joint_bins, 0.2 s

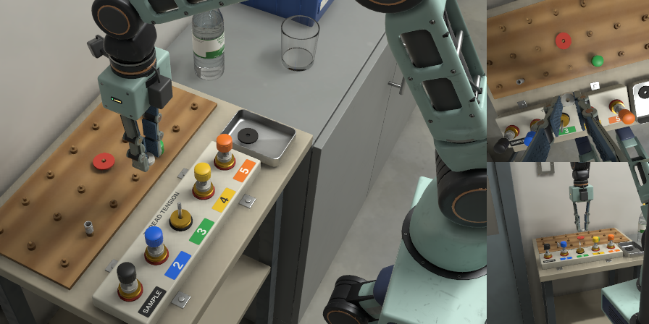R joints -13 22 -10 98 5 61 9, 513 42 122, 0 0 -100, -13 -99 0, 24. Torso joints 309. Camera 115 690 961, 22 -62 -76, -94 -35 1

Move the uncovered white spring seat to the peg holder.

137 147 128 115 132 122 119 32 128
